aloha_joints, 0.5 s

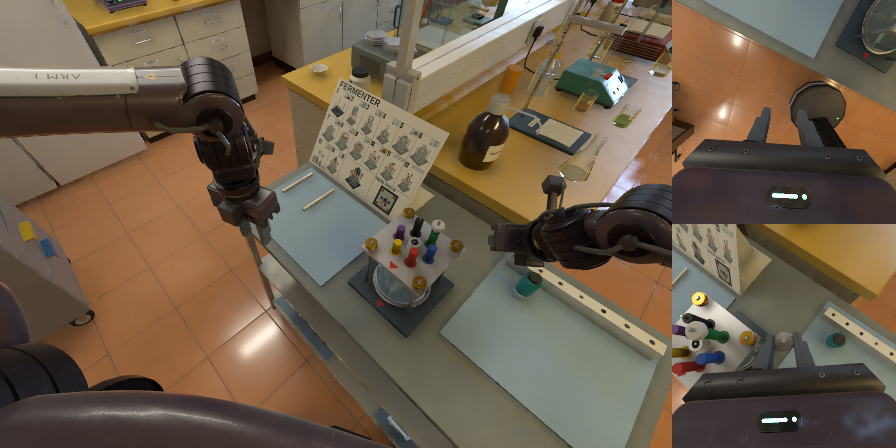R joints 96 54 -110 109 -46 -24 125, 577 -189 244, 56 12 -82, 21 -98 0, 26. L joints 120 59 -125 115 -76 10 -48, 430 278 271, 0 0 -100, -19 -98 0, 37. Torso joints 825. Base. Camera 129 22 750, 60 19 -78, 29 -96 0
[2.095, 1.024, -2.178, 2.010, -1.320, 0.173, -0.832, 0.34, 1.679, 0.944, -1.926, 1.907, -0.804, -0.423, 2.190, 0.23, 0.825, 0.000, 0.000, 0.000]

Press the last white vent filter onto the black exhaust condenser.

[2.095, 1.026, -2.178, 2.011, -1.319, 0.172, -0.832, 0.34, 1.758, 0.634, -1.834, 1.785, -0.901, -0.267, 2.198, 0.00, 0.825, 0.000, 0.000, 0.000]
